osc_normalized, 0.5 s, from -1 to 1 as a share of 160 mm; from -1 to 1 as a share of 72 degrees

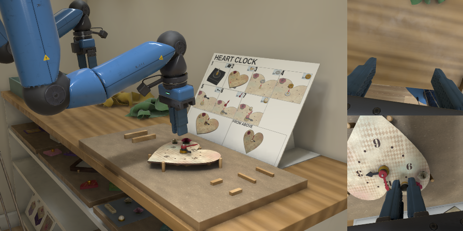R 448 -320 97, 15 0 -99, 29 96 4, 13. L 601 213 192, 7 -5 -100, -35 -94 3, 94. Base. Camera -329 -886 384, 77 58 -25, 60 -80 -1

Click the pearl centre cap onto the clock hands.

[-0.128, -0.165, -0.077, 0.010, 0.094, -0.048, 1.00, 0.000, 0.000, 0.000, 0.000, 0.000, 0.000, -1.00, 0.000, 0.000, 0.000]
